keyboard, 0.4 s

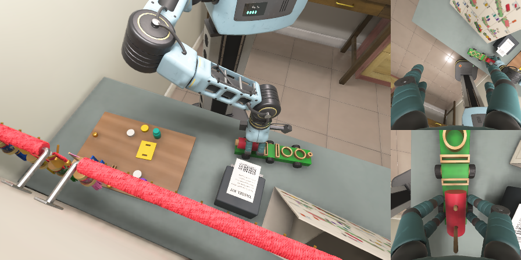R 210 634 321, 12 99 -3, -17 -1 -99, 39, tips 19 -28 130, 19 27 131, -19 27 131, -19 -28 131. L 523 202 285, 0 100 0, -97 0 -24, 112, tips 19 66 131, 19 -66 131, -19 -66 131, -19 66 131. Base. Camera 1463, 2 86 51, 100 -3 0

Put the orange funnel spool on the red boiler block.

R> s1 z9 thumb 0 -1 1 index 0 2 0 middle 0 3 0 ring 0 -2 0
